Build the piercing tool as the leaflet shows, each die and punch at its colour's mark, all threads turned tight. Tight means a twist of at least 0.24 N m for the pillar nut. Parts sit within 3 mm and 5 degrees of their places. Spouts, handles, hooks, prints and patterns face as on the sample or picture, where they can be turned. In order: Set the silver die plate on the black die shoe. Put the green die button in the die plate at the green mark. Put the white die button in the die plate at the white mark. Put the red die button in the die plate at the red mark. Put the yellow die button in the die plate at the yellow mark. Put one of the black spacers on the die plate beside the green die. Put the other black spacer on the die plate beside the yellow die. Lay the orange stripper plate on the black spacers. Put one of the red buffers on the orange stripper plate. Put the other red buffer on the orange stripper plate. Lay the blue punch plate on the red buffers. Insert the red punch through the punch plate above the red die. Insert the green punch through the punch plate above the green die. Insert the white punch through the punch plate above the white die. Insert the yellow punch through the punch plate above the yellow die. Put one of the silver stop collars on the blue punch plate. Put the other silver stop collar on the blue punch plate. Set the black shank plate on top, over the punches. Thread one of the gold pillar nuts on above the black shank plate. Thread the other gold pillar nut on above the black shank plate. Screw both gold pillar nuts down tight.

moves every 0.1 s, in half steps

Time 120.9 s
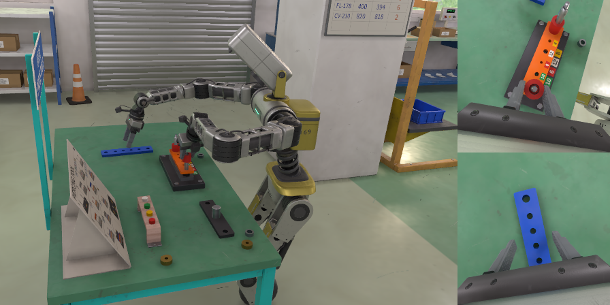C523 R388696726468594488463500593073e472634757 L463679656476587544588500548035e501625564

R500502500 L500556500
R499510498 L500542500
R501522497 L500526500
R501534497
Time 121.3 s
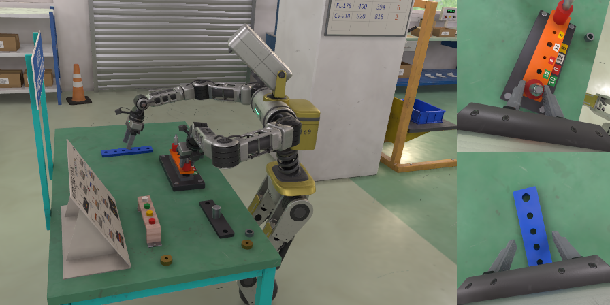C523 R388699726468594488463500593073e472635757 L463686656476587544588500548035e500631564

R500542500 L500504500
R500536500 L500502500
R501526502
R500512500
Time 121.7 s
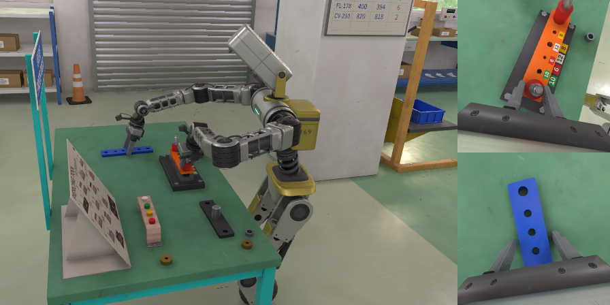C523 R388706726468594488463500593073e472639755 L463686656476587544588500548035e500631564

hold
hold
R500500500500500500460
R500500500500500500460
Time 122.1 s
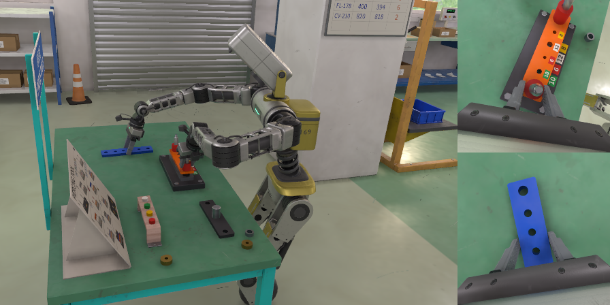C523 R388706726468594488463500593058e472639755 L463686656476587544588500548035e500631564

R500500500500500500460
R500500500500500500490
R500500500500500500490
R500500500500500500490
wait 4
L500502500500500500512
hold
hold
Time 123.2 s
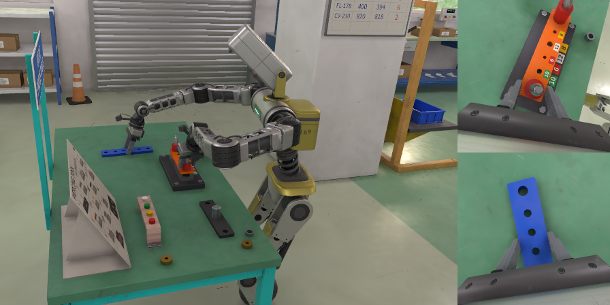C523 R388706726468594488463500593055e472639755 L463687656476587544588500548047e500631564

hold
R502490499 L500490500
R503472496500498500500 L500472500
R519442484500486500500 L499442498
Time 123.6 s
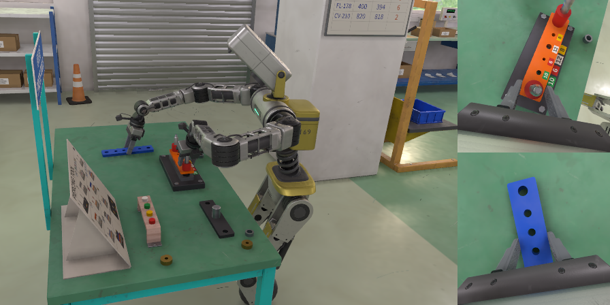C523 R388704725470594488461500592055e472638756 L463683656476587544588499548047e500630564

R544410463499470503500 L500408496e506446495
R573398445499454503500 L498412468
R590408433498444501500 L488452424
R598420427498438501500 L480494388
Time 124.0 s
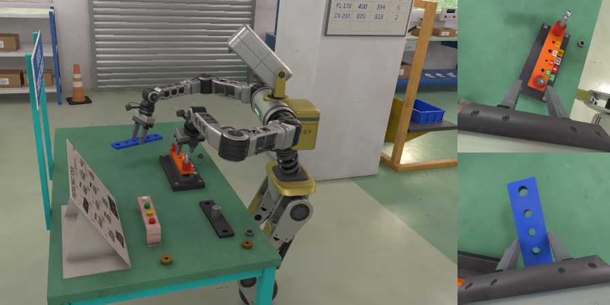C523 R405686713475594477431500573055e477630766 L461669645476587544588500548047e506622559

R601428423498434501500e519474526 L475514374
R601428425498434501500e511470515 L475518374500500500489
R602426427498436501500e504470505 L476520376
R604432426498434501500 L477520373
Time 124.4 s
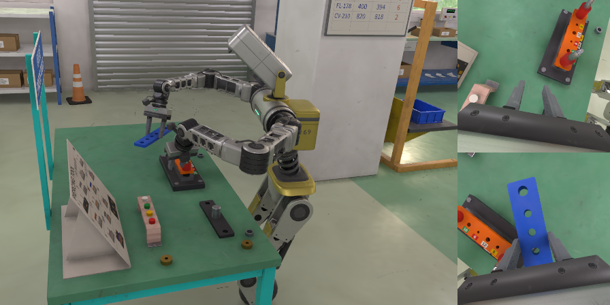C523 R424675700487594469407500538055e480625770 L456672622476586544587499548036e522627548

R606442425498432501500 L477520373
R608460424498432501500 L476522376
R608476424498432501500 L474520377
R594488437500442500500 L475520374
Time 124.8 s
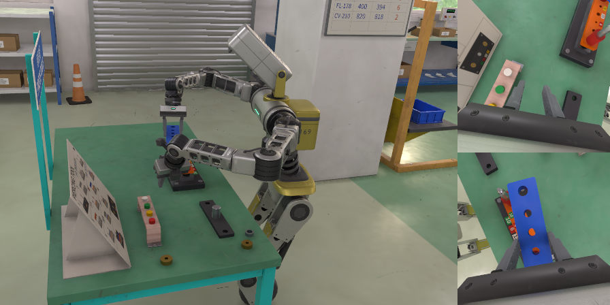C523 R449667682506594467402499482055e477623766 L450677591476586544587499548036e531629544

R567494455500458500500 L477520373
R537494476497476499500 L477520378e496498500
R515494490497490499500 L476518385e483500506
L480514403
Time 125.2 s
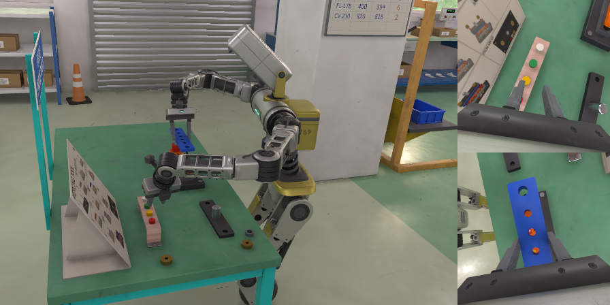C523 R456667678511594468406500467055e475623763 L445681568476586544588499548036e531630545

L487512431498500501500
L493506461
L498502486
hold
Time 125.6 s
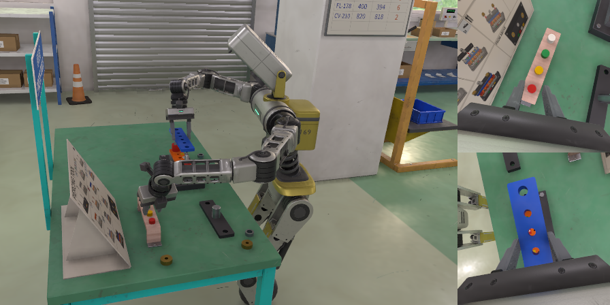C523 R456667677511594468406500467055e475623763 L443683558476587544588500548036e528631546

hold
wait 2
R500502500e500496500 Le498490501
R500512500499500498500e500500500
R501518502
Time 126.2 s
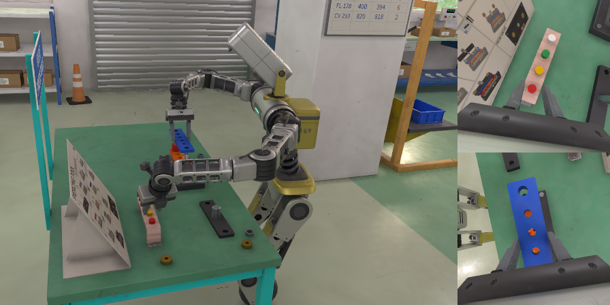C523 R456668677511594468406500467055e475623763 L443682558476587544588500548036e528630546

R501518502
R501512502
R503518501
R500526500
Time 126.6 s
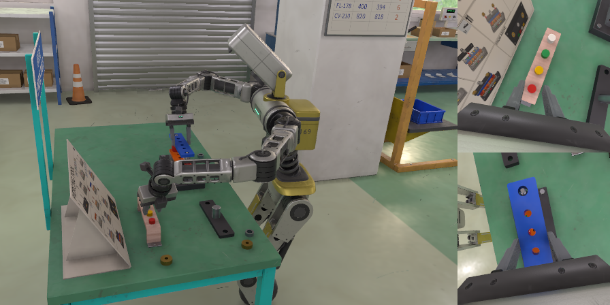C523 R456674678511594468405500467055e475626763 L443682558476587544588500548036e528631546

R500532500 L500502500
R500528500 L500510500
R500516500 L500518500
R500504500 L500528500
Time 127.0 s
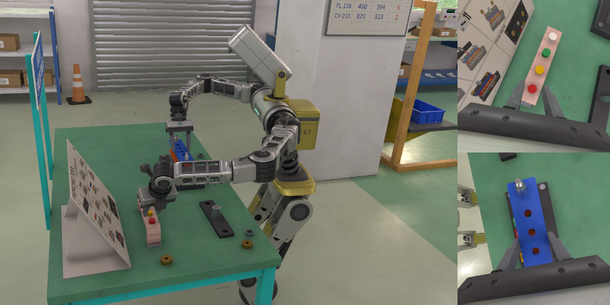C523 R456681678511594468405500467055e475629763 L443684558476587544588500548036e528632546

L500534500
L500530500
L500522500
hold
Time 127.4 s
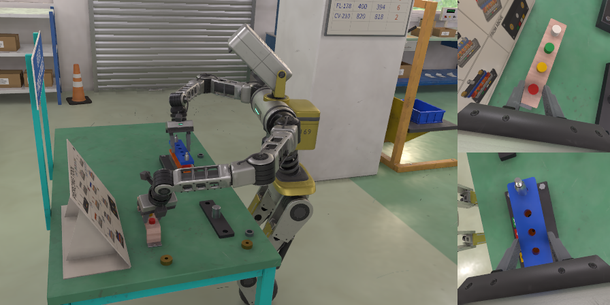C523 R456682678511594468405500467055e475629763 L443691558476587544588500548036e527634546

hold
L500500500
L500500500500500500464
hold
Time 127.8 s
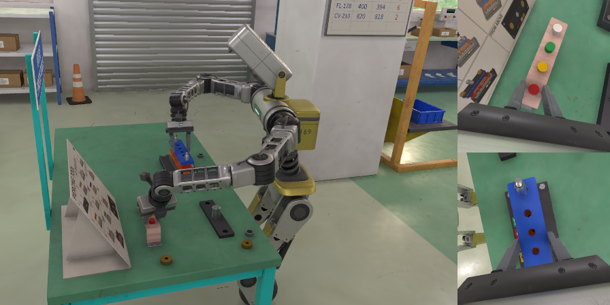C523 R456682678511594468405500467055e475629763 L443691558476587544588500548020e527634546

hold
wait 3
R502502499500500500511
hold
hold
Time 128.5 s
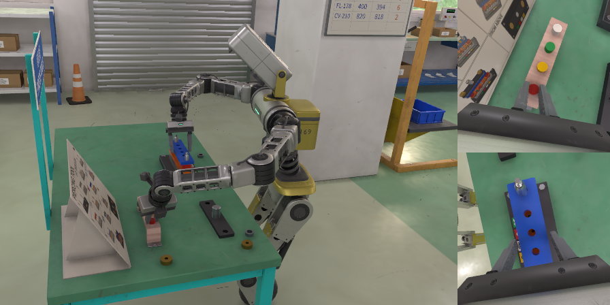C523 R456682677511594468405499467066e475629763 L443691558476587544588500548020e527634546

hold
R501494502 L500494500
R501478502 L500484500
R504462518498502501500 L500470500
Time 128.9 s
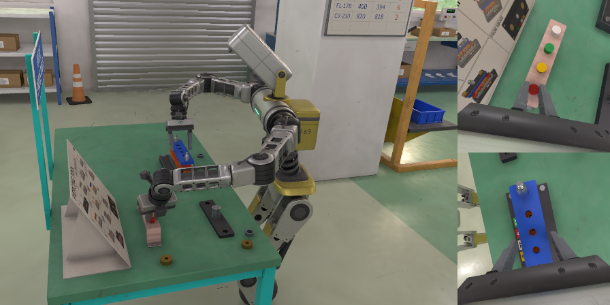C523 R456679678511594468405500467066e475628763 L443689558476587544588500548020e527634546

R514454549497504499500 L500458500
R521454581495504498500 L502450499
R526464601495504498500 L500448500
R529484608495506498480 L502448519
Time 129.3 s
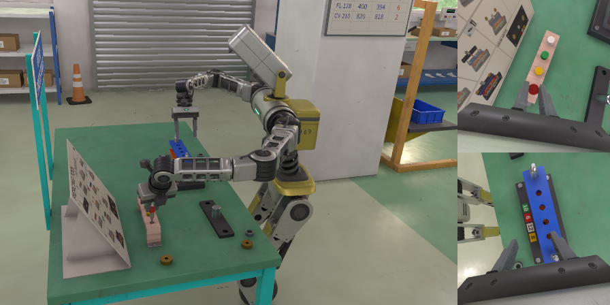C523 R461670696510593464404499471060e486626777 L443679558476587544587500549020e528631546

R530508610495506498500 L505446548
R531524611494506496500 L509452580
R530532610496506495500 L512466605
R529534608496506497500 L513476620
